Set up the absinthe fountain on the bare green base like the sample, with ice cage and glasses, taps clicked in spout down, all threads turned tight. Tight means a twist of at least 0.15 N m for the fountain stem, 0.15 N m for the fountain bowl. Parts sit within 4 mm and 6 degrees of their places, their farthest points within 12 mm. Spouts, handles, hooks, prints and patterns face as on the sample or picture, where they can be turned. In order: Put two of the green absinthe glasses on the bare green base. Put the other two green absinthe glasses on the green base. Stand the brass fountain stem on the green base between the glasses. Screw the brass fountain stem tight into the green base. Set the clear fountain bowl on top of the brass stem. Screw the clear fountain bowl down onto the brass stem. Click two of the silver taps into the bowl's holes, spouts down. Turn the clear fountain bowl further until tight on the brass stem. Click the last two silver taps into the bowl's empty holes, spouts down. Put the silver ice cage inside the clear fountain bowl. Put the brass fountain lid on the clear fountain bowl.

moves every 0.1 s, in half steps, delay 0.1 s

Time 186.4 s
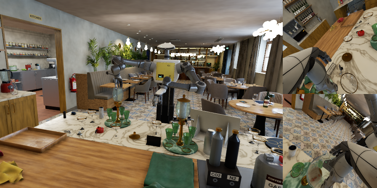C512 R442577681499600500522500598103t509491633i524611635m506611635r489612631e432505738 L543601620500600500567500574077t511496634i526403636m507402635r489456571e647564651

Ri500494500m500494500r500494500
Rt501504500i501494500m500495500r500495500
Ri501494500m500495500r500495500
Rt500502500i500499500m501500500r500494500
Rt500509502i499493501m500496500
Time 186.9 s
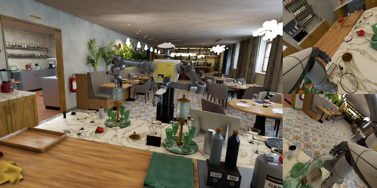C512 R442577681499600500522500598093t510495634i525603635m506605635r489602631e432505738 L543601620500600500567500574077t511496634i526403636m507402635r489456571e647564651

Rt500522503i499487502m500493500
Rt501531502i499482501m500489500r500495500
Rt500529502i499482501
R503498503500510500500t500529501m500489500
R503498503500528500500t500529501r500495501
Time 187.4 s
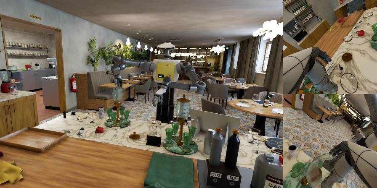C512 R442577681499600500523500597090t510497635i525602635m507604635r489600631e432505738 L543601620500600500567500574077t511496634i526403636m507402635r489456571e647564651

R504498505500550500500t500529501
R504498505499570498500t500529501
R507498506499586498500t500529501i498482501e492492529
R507498506500598500500t500529501r500496500e490486540
R508498503500606500500t500529501e488486558
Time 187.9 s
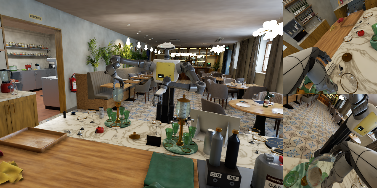C512 R443577682500600501575500566090t510497634i525602635m507604635r489600632e430504743 L542601620500600500567500574077t511496634i526403636m507402635r489456571e647564651

R508498503498608501500t500529501
R508498503497606499500t500529501
R509498501497606499500t500529501
R508498499498608501500t500529501
R506500500498608501500t500529501e507470583
